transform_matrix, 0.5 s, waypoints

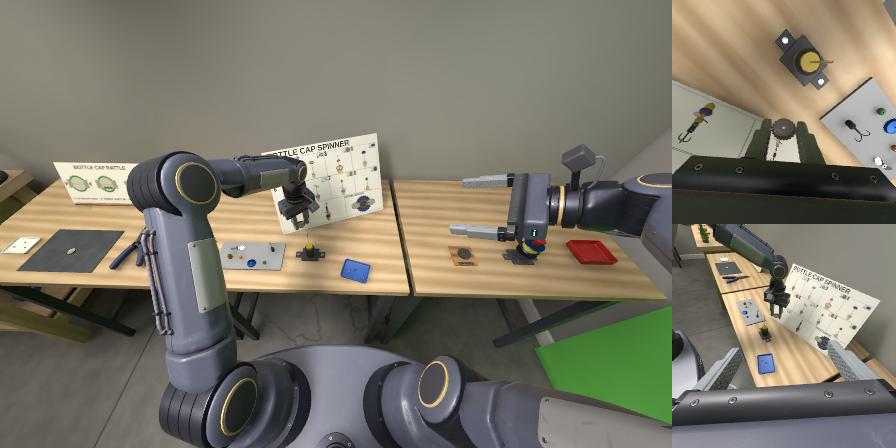R 366 -241 372, 45 76 -46, 89 -43 17, 110. L 551 137 86, 0 0 -100, -65 76 0, 31. Base. Camera 50 1 685, 64 2 -77, 3 -100 0
right matrix: 0.070 0.890 0.452 0.366 0.485 -0.426 0.764 -0.241 0.872 0.166 -0.461 0.372; gripper: 0.110
left matrix: -0.761 -0.649 0.000 0.551 -0.649 0.761 -0.003 0.137 0.002 -0.002 -1.000 0.086; gripper: 0.031
base: 0.000 0.000 0.000

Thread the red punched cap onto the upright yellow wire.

right matrix: 0.069 0.889 0.452 0.366 0.486 -0.426 0.763 -0.241 0.871 0.167 -0.461 0.372
left matrix: -0.489 -0.872 0.003 0.515 -0.872 0.489 -0.001 0.120 0.000 -0.003 -1.000 0.140; gripper: 0.027
